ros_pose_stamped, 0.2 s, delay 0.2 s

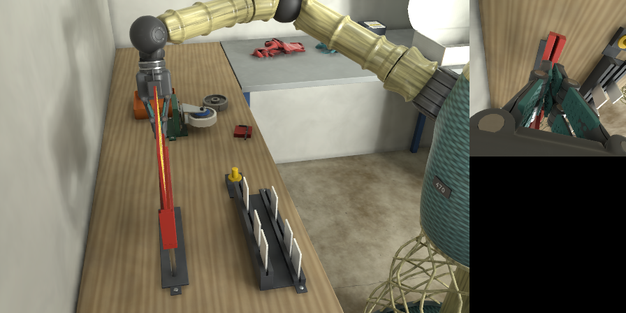R 823 -285 228, 1 26 -96, -100 5 1, 3. Camera 852 671 762, -19 -82 -55, -97 23 -1
pose: {position: {x: 0.8226, y: -0.2849, z: 0.2277}, orientation: {x: -0.682, y: 0.719, z: 0.094, w: 0.094}}
gripper: {position: 0.0027}

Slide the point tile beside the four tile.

pose: {position: {x: 0.8234, y: -0.2742, z: 0.2283}, orientation: {x: -0.682, y: 0.719, z: 0.093, w: 0.094}}
gripper: {position: 0.0000}
